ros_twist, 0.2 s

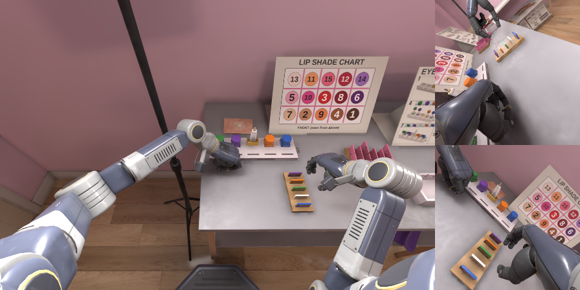R 404 -310 97, -1 0 -100, 98 19 -1, 43, tips 14 18 124, 23 76 125, 7 76 126, -10 40 66, -21 39 60. L 488 -38 11, 2 -1 -100, -1 100 -1, 0, tips 18 -37 106, 19 -55 108, 7 -44 65, -10 -41 58, -21 -41 53. Base. Head 0 53. Camera 108 -1 662, 60 0 -80, 0 -100 0

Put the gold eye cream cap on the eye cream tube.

right_twist: {linear: {x: 0.000, y: 0.000, z: 0.000}, angular: {x: 0.00, y: 0.00, z: 0.00}}
right_gripper: {position: 0.043}
right_thumb: {thumb_x: 0.000, thumb_y: 0.000, thumb_z: 0.000}
right_index: {index_x: 0.000, index_y: 0.000, index_z: 0.000}
right_middle: {middle_x: 0.000, middle_y: 0.000, middle_z: 0.000}
right_ring: {ring_x: 0.000, ring_y: 0.000, ring_z: 0.000}
right_little: {little_x: 0.000, little_y: 0.000, little_z: 0.000}
left_twist: {linear: {x: 0.013, y: -0.016, z: 0.065}, angular: {x: -0.30, y: 0.04, z: 0.31}}
left_gripper: {position: 0.000}
left_thumb: {thumb_x: 0.000, thumb_y: 0.000, thumb_z: 0.000}
left_index: {index_x: 0.000, index_y: 0.000, index_z: 0.000}
left_middle: {middle_x: 0.000, middle_y: 0.000, middle_z: 0.000}
left_ring: {ring_x: 0.000, ring_y: 0.000, ring_z: 0.000}
left_little: {little_x: 0.000, little_y: 0.000, little_z: 0.000}
cmd_vel: {linear: {x: 0.000, y: 0.000}, angular: {z: 0.00}}
head: {pan: 0.00, tilt: 0.00}
